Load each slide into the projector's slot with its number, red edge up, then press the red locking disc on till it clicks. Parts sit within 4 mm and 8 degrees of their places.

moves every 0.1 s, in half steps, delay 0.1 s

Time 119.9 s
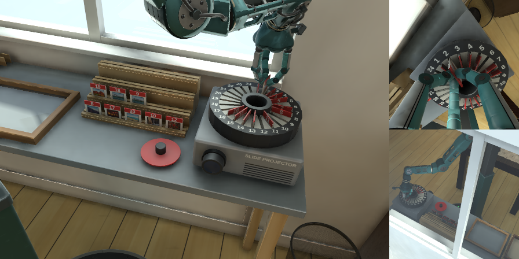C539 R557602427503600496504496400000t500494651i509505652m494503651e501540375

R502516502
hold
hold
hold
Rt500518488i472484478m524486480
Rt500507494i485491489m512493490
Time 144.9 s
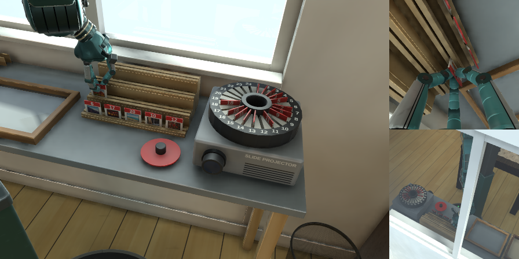C539 R440625447500600500405500469004t500490653i510506654m491505654e447546383

Rt500518489i476486482m522488483
Rt500524485i469482476m528484475
R500490500i470483476
R500474500t500521486
R506452498
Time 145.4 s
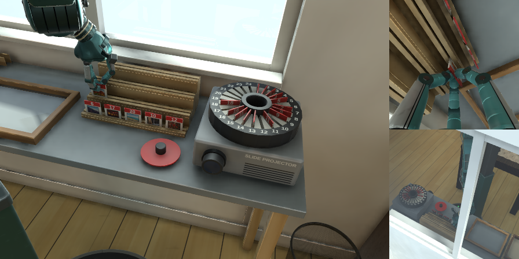C539 R440625447500600500405500469000t500494651i509505652m495503652e447546383

R520430494
R543426487498500500500
R571438479
R594456469
R606468466498502500500
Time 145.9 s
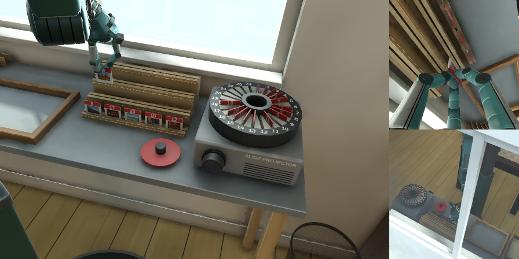C539 R448609444500600500405500469000t500494651i509505652m495503652e452550376

R608472466
R608474466498500498500
R606474466
R606474468498500498500
R606474466
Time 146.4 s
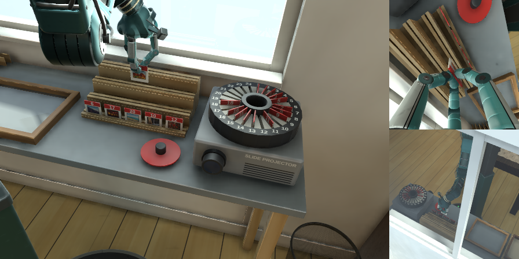C539 R476602435499600499405499470000t500494651i509505652m495503652e460553365

R608474466498500498500
R608474466
R608474468498500500500
R606478468498500500500
R606484468
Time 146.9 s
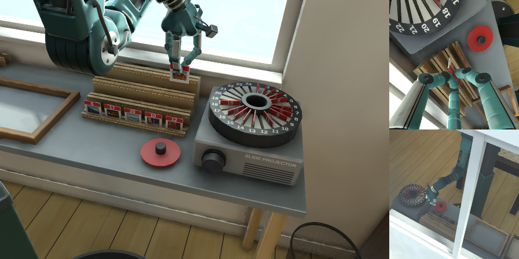C539 R503595426499600497405498470000t500494651i509505652m495503652e465553363

R608492468498500498500
R606500468
R590504471498500498500
R563504479
R535502489
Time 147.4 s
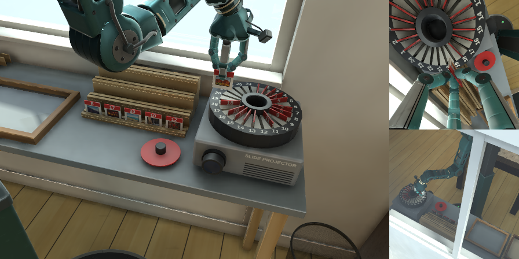C539 R530593418498600496405497470000t500494651i509505652m495503652e474552366

R514500495
hold
hold
hold
R498504500502502500500
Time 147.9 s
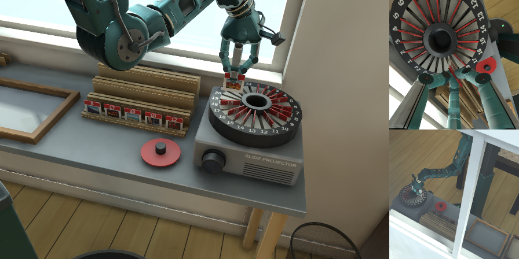C539 R535593416499600495405498470000t500494651i509505652m495503652e475551366

R498508500504502502500
R496508498504502502500
R496508498504502502500
R498514500
R500520500
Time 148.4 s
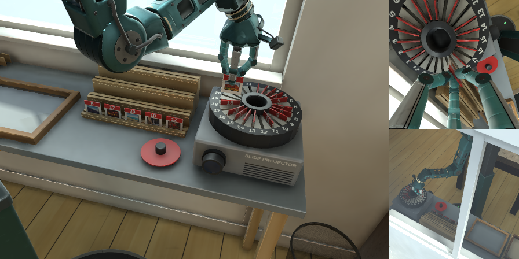C539 R534595416498600498404498471000t500494651i509505652m495503652e475552365

R504522500
R506522500
R504520500
R500520500
R498522500
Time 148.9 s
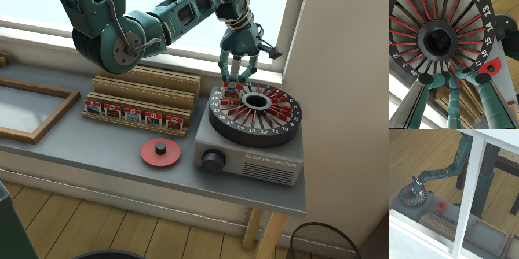C539 R535600416498600498404497471000t500494651i509505652m495503652e474552364

R498524500
R498516500
hold
hold
hold
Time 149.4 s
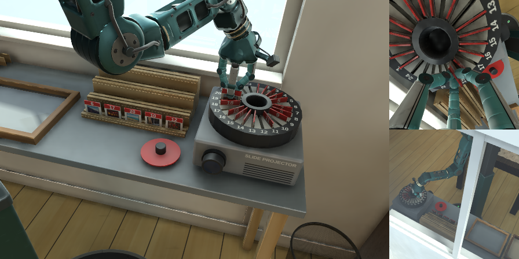C539 R534605416498600498404498471000t500494651i509505652m495503652e474552364

Rt500518488i474485480m524486480
Rt500507494i486492490m511494490
Rt500493500i501501498m496503499
Rt500489502i507504501m490506501
Rt500488503i507504501m489506502
Ri506503501m491505502
Rt500498500i502501500m497502501
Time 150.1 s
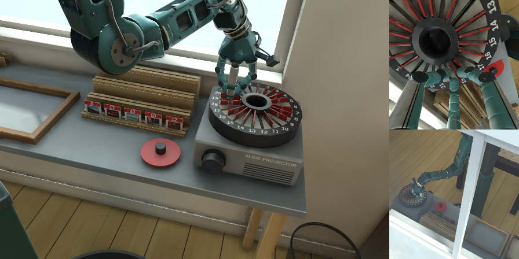C539 R534605416498600498404498471016t500483652i514508652m487508652e474552364

hold
R500494500
R498480500m501499500
R478472504
R443474510
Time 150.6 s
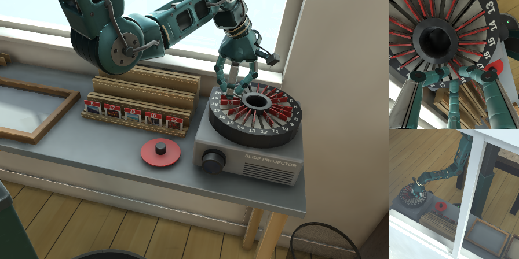C539 R534603416498600498404498472021t500481652i517510652m483510653e474552364

R415484513
R401496516502498498500
R401518516
R409544515
R425566514
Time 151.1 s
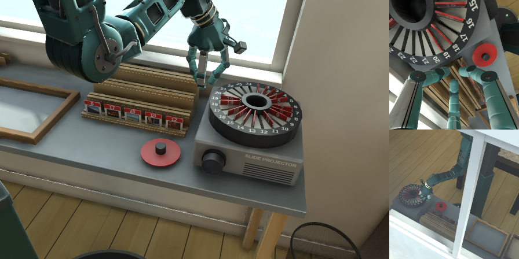C539 R514601420500600499404499471021t500481652i517510652m484509653e465554358

R443582510500500500500
R460584507
R472582504502498500500
R482572501
R490564501
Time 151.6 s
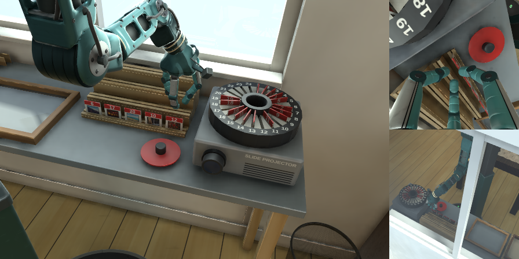C539 R500620422500600499405500470021t500481652i517510652m484509653e462554355

R496554500
R498542500
R500528500
hold
hold
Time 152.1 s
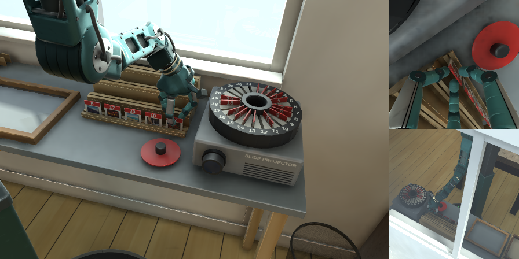C539 R499633422500600500405500470021t500481652i517510652m484509653e463554357

R500500500
hold
hold
Rt500505500i496498500m505497500
hold
Rt500505500i496498500m505497500
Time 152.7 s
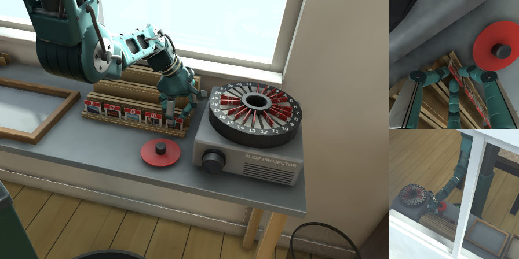C539 R499634422500600500405500470019t500482652i516509652m485509653e463554358

Rt500505500i496498500m505497499
Rt500505500i496498500m505497500
Rt500505500i496498500m505497500
Rt500505500i499500500m505497500
Rt500505499m500500499
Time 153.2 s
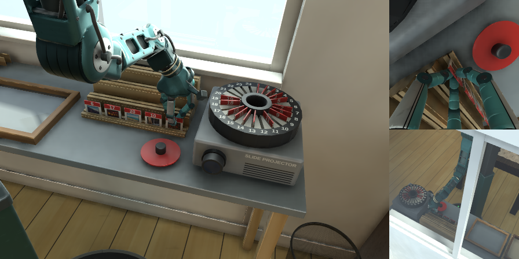C539 R499633422500600500405500470004t500490653i511506653m492505653e463554358

Rt500509495i487493493m512493492
Rt500517489i476486484m523487483
Rt500522484i470482475m530483474
Ri471483476m529483475
R500490500t500522485
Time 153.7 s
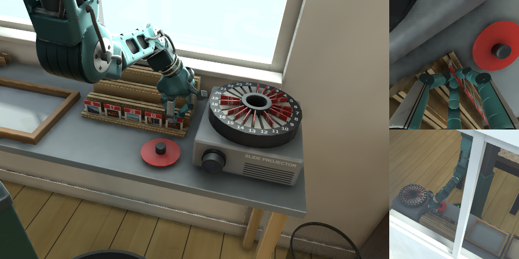C539 R499634422500600500405500470000t500494652i509505652m494503652e463554358

R500476500i471483477
R502454500500508500500
R506434498498522500500
R512422495498534500500
R517418493498538500500
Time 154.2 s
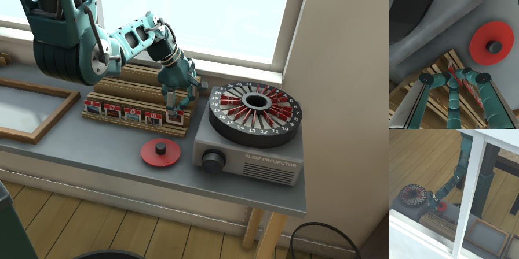C539 R499625422500600500403500476000t500494651i509505652m495503652e463554356

R525418490498540500500
R533420485498540500500
R537422483498540502500
R541424481498540502500
R548432476496540502500
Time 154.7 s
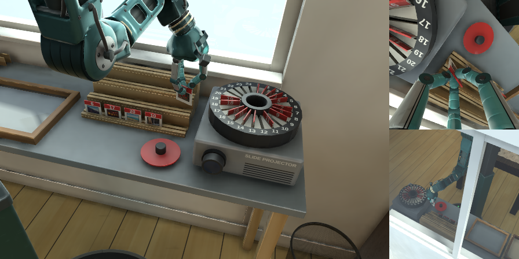C539 R506604419499600499401499511000t500494651i509505652m495503652e465554360

R560448471496540500500
R572468466496540500500
R577486462498540500500
R579498460498538502500
R579502460498538502500
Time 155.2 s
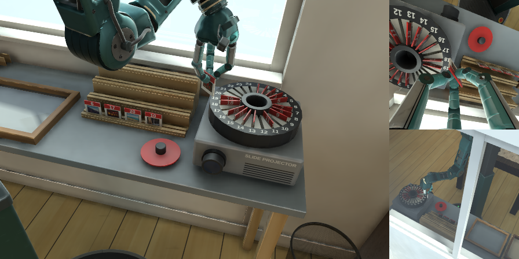C539 R521593411497600499411498546000t500494651i509505652m495503652e472552367

R579502462498540500500
R579502462498540500500
R577502462498538500500
R575502462498536500500
R564502469500532500500
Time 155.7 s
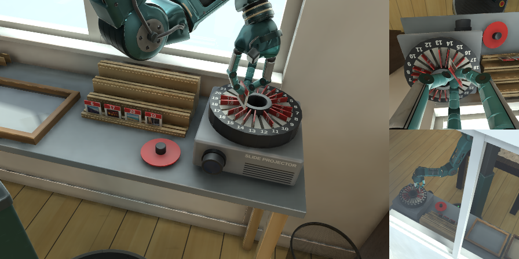C539 R542593400495600499432497573000t500494651i509505652m495503652e485548371

R546500478500524498500
R527500488500514498500
hold
hold
R498500500
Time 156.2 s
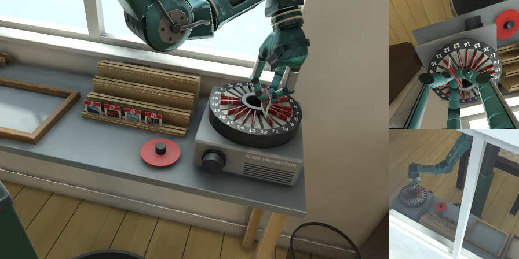C539 R552594395495600500447497585000t500494651i509505652m495503652e493545372

hold
R500504498
R498510496502500496500
R498516494
R498518496
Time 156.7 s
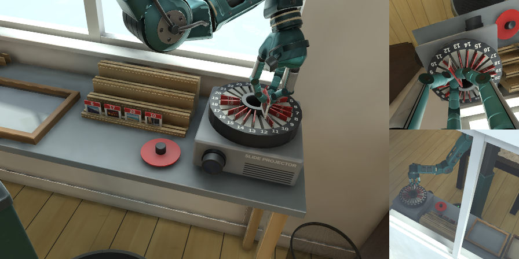C539 R552595395496600500447498585000t500494651i509505652m495503652e492545372

R498520500
R498522504
R500522506
R500520504
R500520502
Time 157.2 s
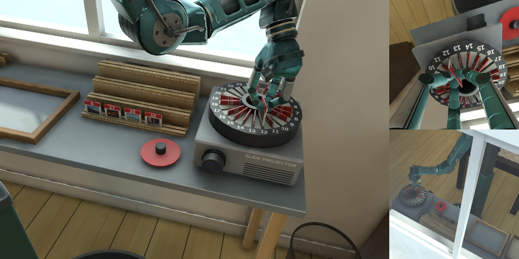C539 R552600395497600500447498585000t500494651i509505652m495503652e491546371

R498524498
R500520498
hold
hold
hold
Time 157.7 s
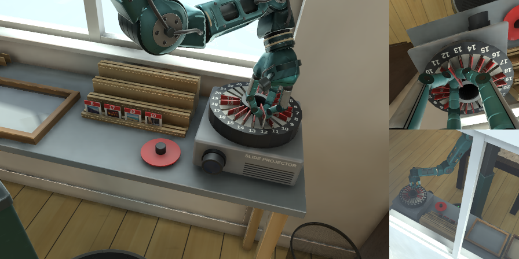C539 R552605395497600500447498585000t500494651i509505652m495503652e491546371

Rt500519488i474485480m526485479
Rt500507494i486492490m513493490
Rt500493499i501501498m496502498
Rt500488501i507504500m490506500
Ri507504501m489507501
Rm490506502
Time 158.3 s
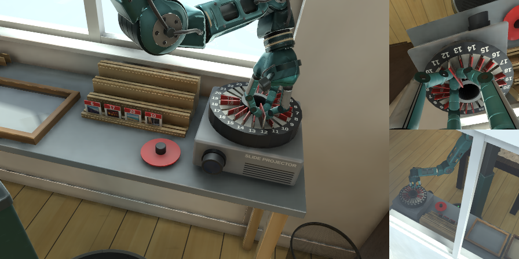C539 R552604395497600500447498585007t500488651i512507651m491505650e491546371

R500500500i502501501m496502501
Rm500500501
R498494500500498500500
R496480502500496500500
R481472510500488500500
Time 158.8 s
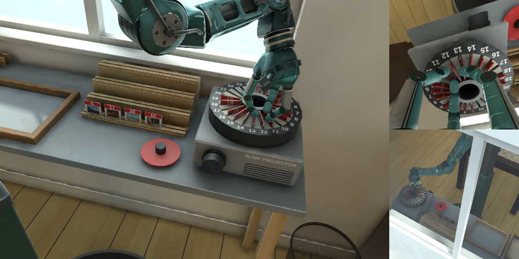C539 R552604395497600501446498584021t500481652i517510653m483510653e490546371

R455474519500478500500
R432484527500468500500
R418492534500462498500
R415498537500462498500
R417500537500462500500
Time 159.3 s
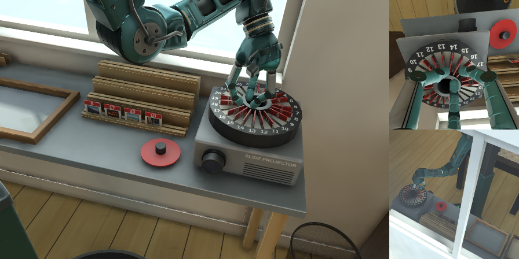C539 R539599400498600500429499571021t500481652i516510653m484509653e481550368

R421502536500462500500
R419502536500460500500
R417504537502460500500
R418508534502462502500
R420518534500462502500
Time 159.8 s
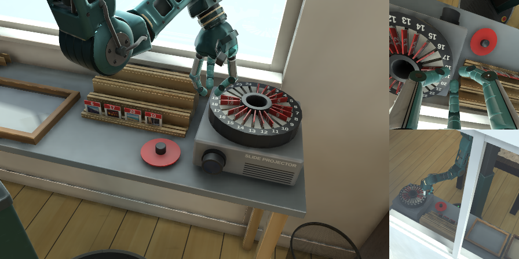C539 R518599410499600499409500542021t500481652i516510653m484509653e469553363

R422530534500462500500
R426540534502462500500
R432550529502462502500
R436554529502462502500
R436558527502462500500
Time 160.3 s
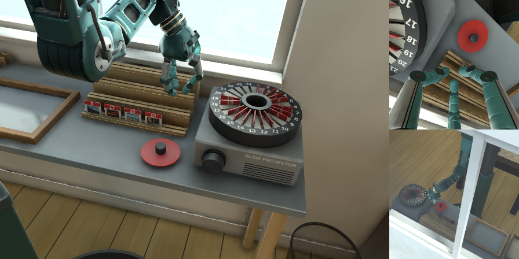C539 R499607419500600499400500509021t500481652i516510653m484509653e463554358

R442560525502462500500
R448564522502464502500
R461566517502468502500
R479562510502474500500
R492554505502484500500
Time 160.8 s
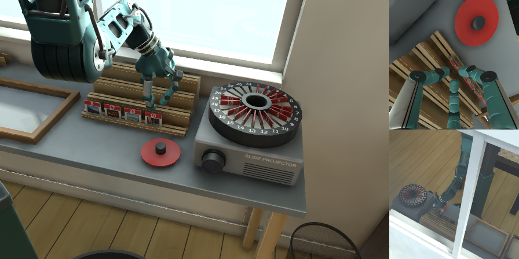C539 R484624425500600499403500477021t500481652i516510653m484509653e461554357

R498544502
R500530500
hold
R500502498500500500500
hold
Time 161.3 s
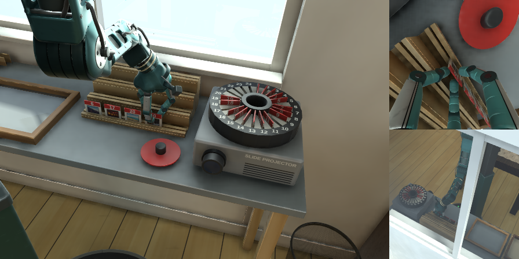C539 R483633426500600500405500470021t500481652i516510653m484509653e461554358

R500500500
Rt500505500i495497500m505497500
hold
Rt500505500i495497499m505497499
Rt500505500i495497499m505497499
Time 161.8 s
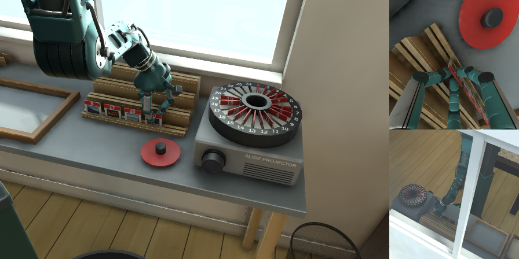C539 R483633426500600500405500470012t500486652i513507653m488507653e461554358

Rt500505500i495497500m505497500
Rt500505500i498499500
Rt500505500i501500500m499500500
Rt500506499
Rt500508495i486492492m513493492
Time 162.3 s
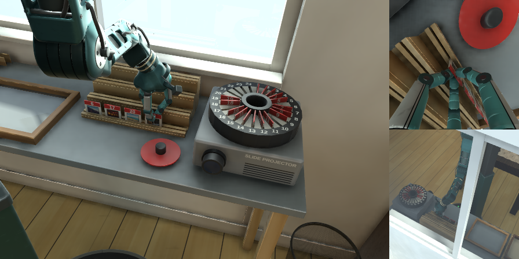C539 R483633426500600500405500470005t500492653i511507653m491505653e461554358

Rt500515490i474485483m524486484
Rt500521485i468482474m530483476
Ri469483476
R500492500
R502478500i470483476
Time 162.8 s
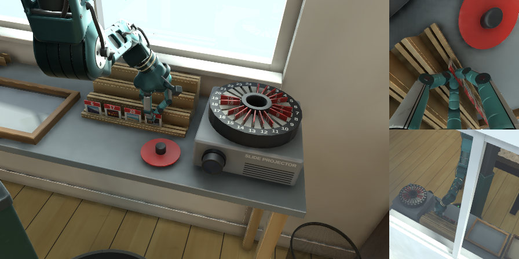C539 R483633425500600500405500470000t500494651i509505652m494503651e461554358

R504456500500504500500
R510432497500512500500
R521418492498518500500
R537416487498520500500
R553420482498522500500
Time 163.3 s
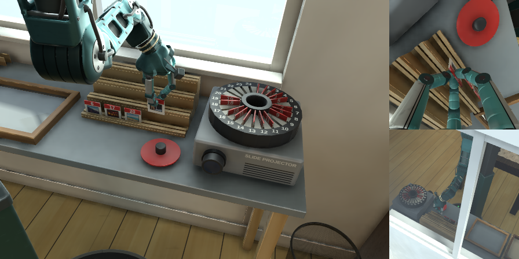C539 R486618424500600500402500478000t500494651i509505652m494503651e461554356

R566424477498524502500
R572428474498524502500
R576428474496524500500
R580434474496524498500
R588446471498524500500
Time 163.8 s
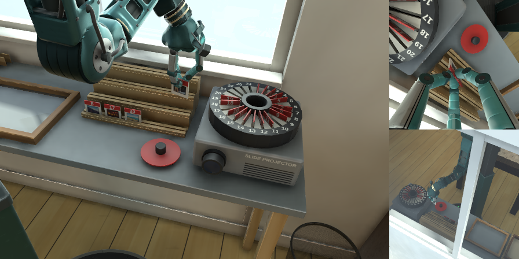C539 R504599418499600499400499499000t500494651i509505652m494503651e463554358

R594466469498524500500
R600484466498526500500
R602496464496526500500
R602500464498524500500
R602502466498524498500
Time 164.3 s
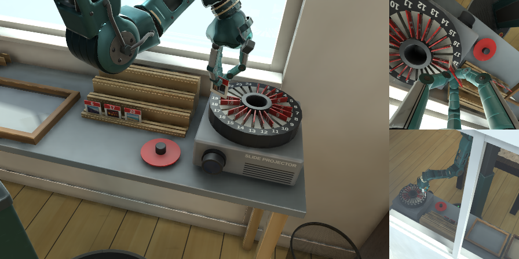C539 R529593409497600498402497522000t500494651i509505652m494503651e472552364

R602504466498524498500
R600504466498524500500
R598502468498522500500
R582500474500518498500
R559500479500514498500
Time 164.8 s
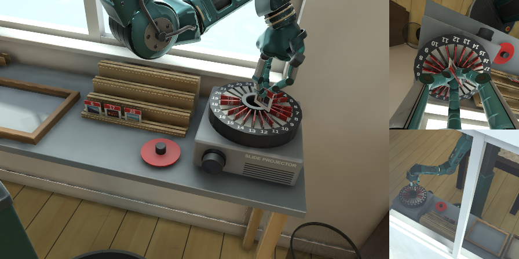C539 R554593400495600497409497541000t500494651i509505652m494503651e487548370

R531500488
R512500495
hold
hold
hold
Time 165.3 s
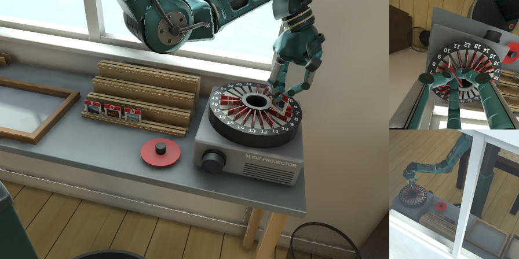C539 R560594398496600497411497545000t500494651i509505652m494503651e493545371

R500506500
R500512498502500498500
R500518496
R500520498
R498522502502500500500
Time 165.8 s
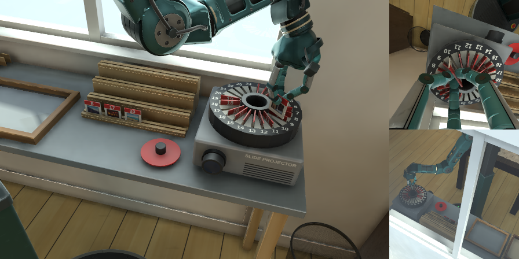C539 R560596398497600498411498545000t500494651i509505652m494503651e492546370

R496522506
R498520504
R500520502
R500522498
R500524498
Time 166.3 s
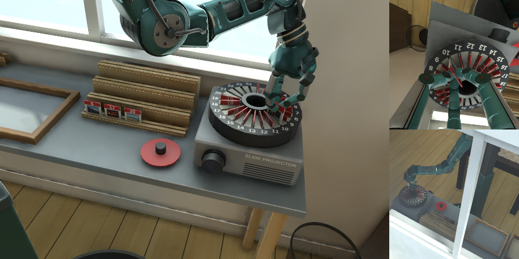C539 R560602399497600499411498545000t500494651i509505652m494503651e491546370

R500518498
hold
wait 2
Rt500511494i484491490m515491490
Rt500501500i499500500m501500500
Rt500499500i501500500m499500500
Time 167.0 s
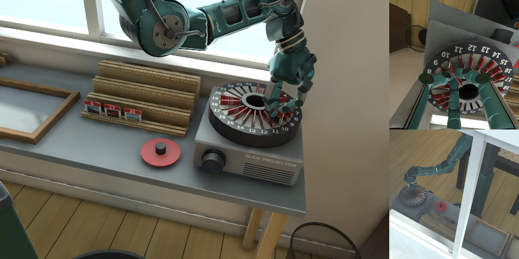C539 R560605398497600499411498545000t500494651i509505652m494503651e491546370

Rt500499499i501500499m499501499
Rt500498499i500500499m499501499
Rt500498499i501501499m498501499
Rt500492500i506503499m493504500
Rt500491501i507504499m493504501
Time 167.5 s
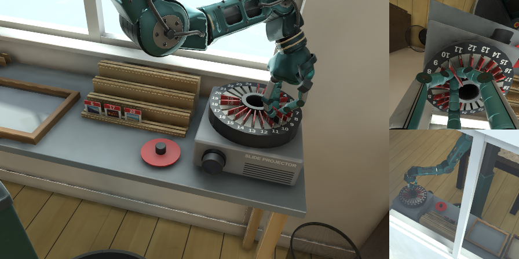C539 R560605398497600499411498545005t500491651i512507653m492505651e491546370

Ri503502500
hold
R498492500m498501501
R496478502500498500500
R475470510500494500500
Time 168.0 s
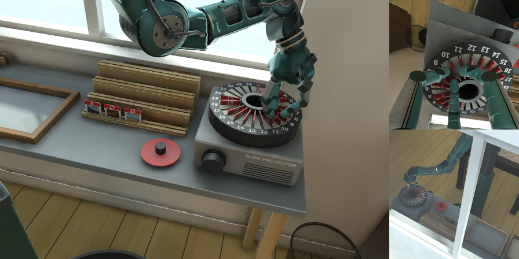C539 R560604398497600499411498545020t500482652i517510652m485509652e491546370

R437474521500486500500
R408486529500480500500
R394494532500476500500
R392498534500476500500
R392500534500478500500
